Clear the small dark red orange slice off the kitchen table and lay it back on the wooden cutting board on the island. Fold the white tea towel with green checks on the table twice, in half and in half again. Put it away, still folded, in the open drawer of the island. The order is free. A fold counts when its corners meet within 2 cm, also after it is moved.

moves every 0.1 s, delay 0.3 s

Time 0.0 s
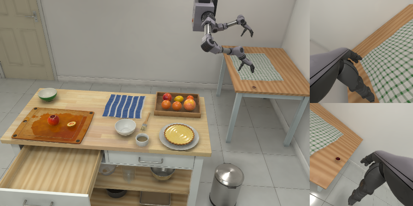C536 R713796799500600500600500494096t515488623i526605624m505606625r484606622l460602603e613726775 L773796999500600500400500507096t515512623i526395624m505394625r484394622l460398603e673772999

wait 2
Lr501511501l501502501
Lr504542494l505524507
Lr505563467l511553495
Lr503550447l512560467
Lr501521458l507537454
Lr500503480l501510466
Lr500501493l499498485
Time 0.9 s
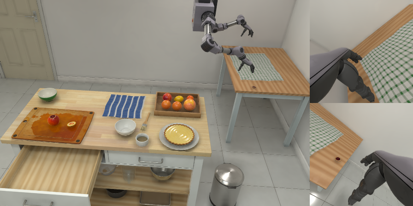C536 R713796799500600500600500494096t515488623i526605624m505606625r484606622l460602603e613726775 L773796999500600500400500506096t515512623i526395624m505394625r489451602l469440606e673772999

Lr500500495l500499494
hold
Rr501490501l500498501
Rr504458494l505476507
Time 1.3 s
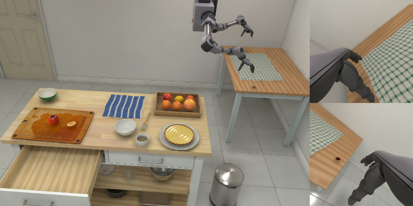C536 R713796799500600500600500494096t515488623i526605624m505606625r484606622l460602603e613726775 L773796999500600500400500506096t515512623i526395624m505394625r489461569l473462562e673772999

Rr505437467l511447495
Rr503450447l512440467
Rr501479458l507463454
Rr500496480l501490466
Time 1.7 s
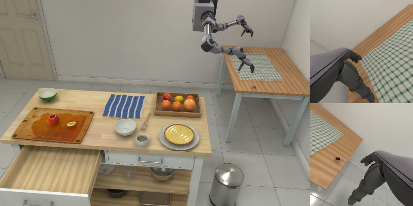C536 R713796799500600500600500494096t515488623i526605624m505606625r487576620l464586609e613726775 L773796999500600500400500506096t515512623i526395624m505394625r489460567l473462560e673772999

Rr500499493l499502485
Rr500500495l500501494
R502501498499503499500t500503501i500497501m500496500r500501496 L497500497500501500500t500497501i500503501m500504500
R506504502500505500500t500507501i499493501m500493500 L492501494500502499500t500493501i499507501m500507500
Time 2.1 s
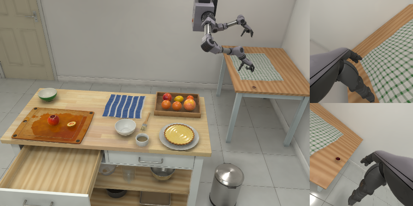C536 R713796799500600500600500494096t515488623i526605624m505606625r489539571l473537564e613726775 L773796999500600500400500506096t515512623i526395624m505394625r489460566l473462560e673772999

R508507509501505500500t500510501i499490501m500490500 L488502492500503499500t500490501i499510501m500510500
R512509513500507500500t500511501i499490500m500489500 L485501489500504499500t500489500i499510500m500511500
R518512512499511500500t500510500i499491500m500489500 L479502481499505499500t500490500i499510500m500511500
R522515516500514500500t500509501i500497500m500496500r500500499l500500499 L472504477499506498500t500490500i499510500m500511500
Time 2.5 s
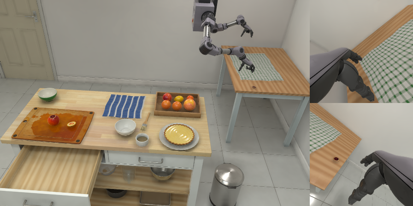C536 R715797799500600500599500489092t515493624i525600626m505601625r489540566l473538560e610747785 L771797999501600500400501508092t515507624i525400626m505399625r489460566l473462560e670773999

R525518519500517501500t500499500i500501500r500500501 L468504474499508498500t500489500i499510500m500511500
R527519519500519501500t500500499i500499500m500498500r500500501 L466504471499509498500t500489500i499510500m500511500
R530520521500520500500t500507500i500497500m500495500r500500499 L464504469499509498500t500497500i500500499m500501500
R529520521499520500500t501524499i499489500m500488499r500500497l500500498 L464504470499509498500t501485499i500506500m500507499r500500498l500500498
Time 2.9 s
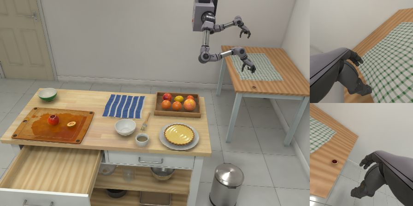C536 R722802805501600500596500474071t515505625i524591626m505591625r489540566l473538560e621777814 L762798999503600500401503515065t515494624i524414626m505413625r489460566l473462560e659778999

R528520521499520501500t499500500i500500499m500499500r500500499l500500501 L463505470499509498500t500499500i500503500m500503500r500500499l500500499
R529520521499519500500t500493499i500501499m500503500r500500501l500500501 L464505470499509497500t500498500i500505500m500504500
R530520521499519500500t500488500i500504500 L463504469499510497500t500492499i500505499m500505499
R530521520499520500500 L463504469499510498500t499500500i500501500m500501500r500500501l500500501
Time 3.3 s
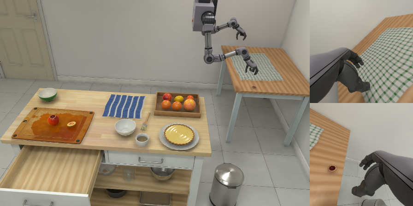C536 R734810813500600501585501448051t515517625i524585626m505583625r489540564l473538558e639787843 L747799989507600499404507528045t516482624i523421625m505422625r489460565l473462559e644783999

R530520520499520500500m500501500 L464504470499509498500
R528519520499519500500 L465505470499509498500m500498501
R523516517500516500500 L469504474499508498500t500502500
R518512513500512499500 L477503481499506499500
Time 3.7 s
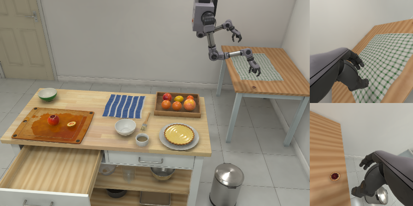C536 R746819822499600501568501427068t515505625i524588626m505588625r489540566l473538560e653784858 L732801976511599497409511540039t515479624i523425625m505425625r489460566l473462559e630786991

R511507507499507499500 L488502490
L496501496
R500500500500500500500
L500500500
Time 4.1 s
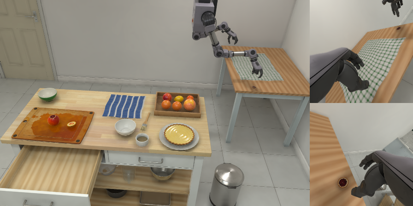C536 R755825828500600501551500414068t515505625i524588626m505588625r489540566l473538560e663780864 L721802967513599495414514549044t515483624i523424625m505424625r489460566l473462560e620787982

R500501500
R500510500
R500521499
R501534498
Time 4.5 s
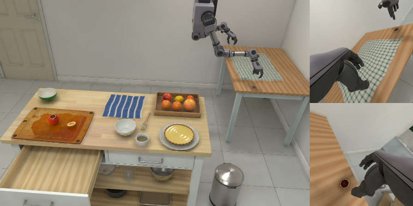C536 R756825829500600500551500414068t515505625i524588626m505588625r489540566l473538560e663780864 L720802966512599495414513549044t515483624i523424625m505424625r489460566l473462560e620787982

R502543499500499500500
R502546500
R501543500500499500500
R501533499
